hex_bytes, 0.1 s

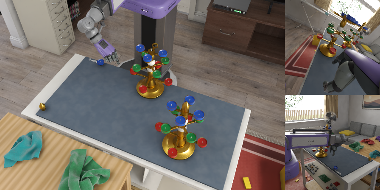R -155 1033 1147, 16 98 11, 74 -4 -67, 36, tips 15 10 122, 15 85 123, 6 36 86, -8 31 78, -18 32 70. Base. Camera 1163, 0 76 65, 100 0 0

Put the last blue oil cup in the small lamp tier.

7FA6DA8928178037E69D8800800800800800800800800800800800800800800800800800800
